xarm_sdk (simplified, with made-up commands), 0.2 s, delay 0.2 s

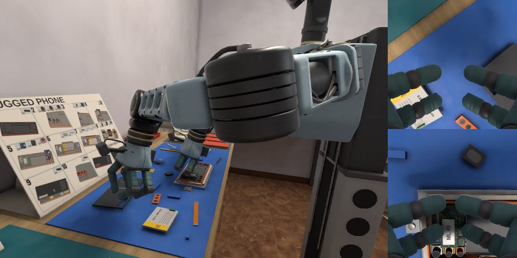R 400 53 22, 26 0 -97, -1 -100 0, 8, tips 19 -13 106, 19 11 105, -19 18 108, -19 -17 108. L 477 299 54, 16 22 -96, 81 -58 0, 20, tips 19 18 109, 19 -18 109, -19 -19 109, -19 19 109. Base. Camera 238 708 326, 20 -96 -21, -97 -21 6
right.set_servo_cartesian([400.4, 53.2, 22.0, 179.9, -15.2, -0.5])
right.set_gripper_position(60)
right.move_thumb(18.6, -13.5, 106.1)
right.move_index(18.6, 10.6, 104.5)
right.move_middle(-18.6, 17.6, 107.8)
right.move_ring(-18.6, -17.2, 107.7)
left.set_servo_cartesian([477.3, 298.9, 54.3, 179.9, -15.5, 54.6])
left.set_gripper_position(155)
left.move_thumb(18.6, 18.4, 108.9)
left.move_index(18.6, -18.1, 108.9)
left.move_middle(-18.6, -18.9, 109.2)
left.move_ring(-18.6, 18.9, 109.4)
base.move(0.0, 0.0, 0.0)

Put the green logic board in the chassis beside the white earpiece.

right.set_servo_cartesian([400.9, 52.5, 15.7, 179.9, -15.2, -0.4])
right.set_gripper_position(59)
right.move_thumb(18.6, -12.8, 105.6)
right.move_index(18.6, 10.5, 104.6)
right.move_middle(-18.6, 10.4, 103.0)
right.move_ring(-18.6, -9.5, 103.8)
left.set_servo_cartesian([477.2, 298.8, 54.4, 179.9, -15.5, 54.6])
left.set_gripper_position(152)
left.move_thumb(18.6, 18.4, 108.8)
left.move_index(18.6, -17.7, 108.8)
left.move_middle(-18.6, -19.4, 109.6)
left.move_ring(-18.6, 18.6, 109.3)
base.move(0.0, -0.1, 0.0)
